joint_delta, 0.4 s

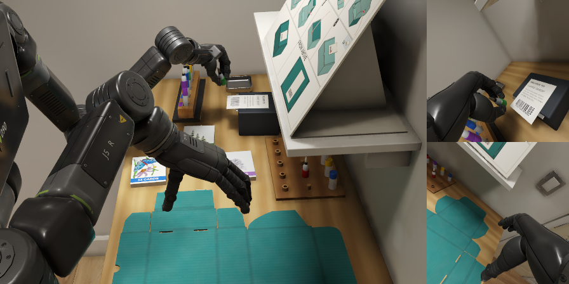R joints 90 60 -78 133 61 -87 72, 408 -200 261, 0 0 -100, 100 0 0, 96, tips 15 -12 123, 21 106 124, 4 106 125, -13 107 122, -28 104 102. L joints 20 13 15 108 -20 -82 35, 500 468 146, 26 20 -95, -55 -77 -31, 10, tips 15 -33 124, 24 -58 125, 6 -58 125, -10 -42 59, -22 -41 54. Torso joints 313. Base. Camera 384 -882 807, 5 84 -54, 99 -9 -5

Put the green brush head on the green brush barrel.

L572513556438422408526490t500494498i500503499m500503499r500500500l501501501 B500500500
